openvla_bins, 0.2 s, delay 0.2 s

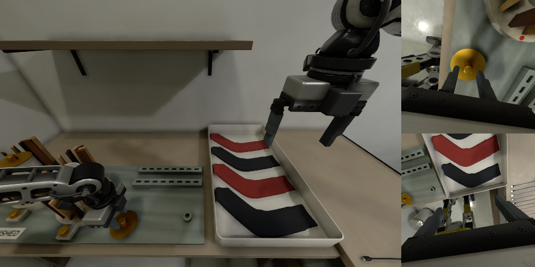R 203 12 279, 0 82 58, 100 1 -2, 110. L -267 277 439, 0 82 58, 1 -58 82, 38. Base. Camera 547, 0 -82 -58

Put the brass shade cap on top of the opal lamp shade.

128 128 128 128 128 128 255 128 132 130 128 128 128 88 128 128 128
